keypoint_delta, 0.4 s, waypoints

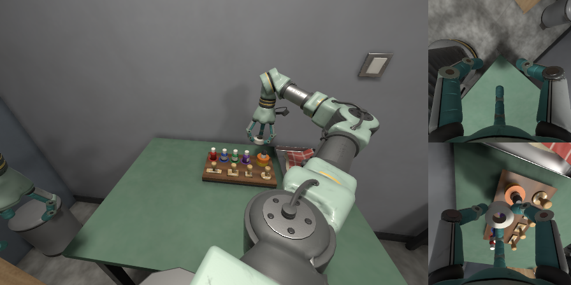R 200 396 606, -1 100 0, -35 -1 -94, 47, tips 0 -32 146, 27 16 146, -28 16 146. L -423 350 196, -20 98 -4, -89 -17 44, 67, tips 0 41 146, 36 -21 147, -36 -21 146. Base. Head -60 34. Camera 533, 0 57 82, 100 0 0

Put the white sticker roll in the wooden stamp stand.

R517506464480500488520500509t500507498i491495497m510495497 L500500500496499502504501498t500501500i500500500m500500500 B500500500
